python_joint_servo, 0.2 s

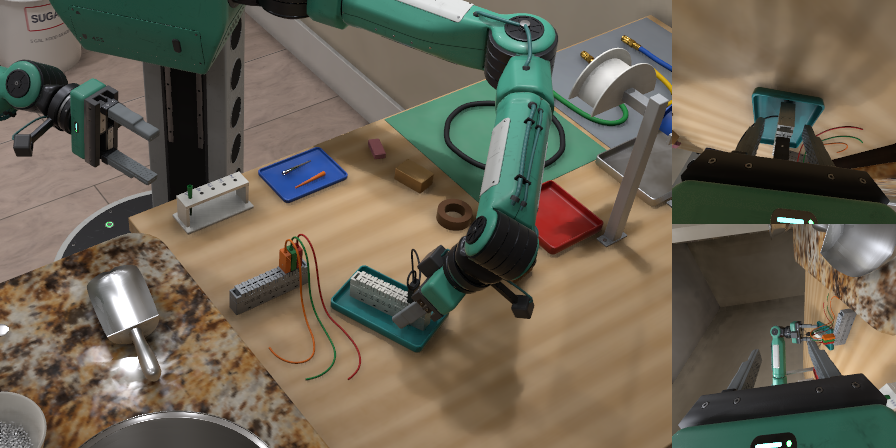R joints 66 21 -71 117 -147 30 -54, 515 177 1056, 33 94 -8, 1 -9 -100, 68. L joints 97 77 -104 76 121 -93 -111, 517 569 888, -16 -47 -87, 95 -32 0, 55. Torso joints 549. Camera 1530 645 1973, -72 -14 -68, -25 97 7
right.servo_j([1.159, 0.360, -1.237, 2.039, -2.571, 0.520, -0.934])
right.gripper.move(0.068)
left.servo_j([1.690, 1.341, -1.822, 1.319, 2.118, -1.630, -1.943])
left.gripper.move(0.055)
torso.move(0.549)

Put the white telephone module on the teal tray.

left.servo_j([1.695, 1.340, -1.818, 1.310, 2.118, -1.642, -1.945])
